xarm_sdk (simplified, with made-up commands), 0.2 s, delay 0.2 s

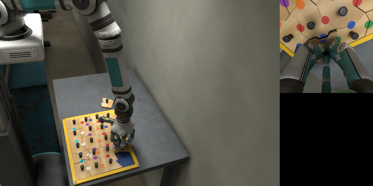R 443 -294 892, -1 0 -100, 99 13 0, 10, tips 0 -13 146, 12 -4 146, 7 11 145, -8 11 146, -13 -4 145. Base. Camera 219 -977 1751, 31 73 -62, 94 -32 9
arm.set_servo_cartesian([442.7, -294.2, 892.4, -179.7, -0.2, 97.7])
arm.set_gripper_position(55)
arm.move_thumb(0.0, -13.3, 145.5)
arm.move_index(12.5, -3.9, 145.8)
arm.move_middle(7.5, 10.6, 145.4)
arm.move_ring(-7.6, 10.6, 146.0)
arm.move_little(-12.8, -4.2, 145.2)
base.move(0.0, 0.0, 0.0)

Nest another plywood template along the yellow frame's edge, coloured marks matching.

arm.set_servo_cartesian([442.5, -293.7, 878.0, -179.8, -0.1, 97.6])
arm.set_gripper_position(0)
arm.move_thumb(0.0, -3.9, 140.3)
arm.move_index(-0.7, 0.2, 137.7)
arm.move_middle(0.2, 0.4, 138.3)
arm.move_ring(1.5, -0.7, 137.8)
arm.move_little(-1.6, 0.6, 138.1)
